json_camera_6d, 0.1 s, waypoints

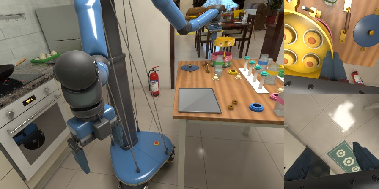R -101 149 416, 10 87 48, 67 -42 61, 94. L 579 -435 1319, 10 87 48, -97 -3 25, 4. Base. Camera 519, -10 -87 -48
{"right": {"position": [-0.101, 0.149, 0.416], "rotation": [-0.734, -0.260, 0.627, 0.671, -0.415, 0.614], "gripper": 0.094}, "left": {"position": [0.579, -0.435, 1.319], "rotation": [-0.235, 0.489, -0.840, -0.967, -0.032, 0.252], "gripper": 0.004}, "base": [0.000, 0.000, 0.000]}

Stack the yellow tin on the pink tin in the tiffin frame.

{"right": {"position": [-0.101, 0.149, 0.416], "rotation": [-0.734, -0.260, 0.627, 0.671, -0.416, 0.614], "gripper": 0.094}, "left": {"position": [0.583, -0.407, 1.340], "rotation": [-0.221, 0.491, -0.843, -0.970, -0.023, 0.241], "gripper": 0.000}, "base": [0.000, -0.001, 0.000]}
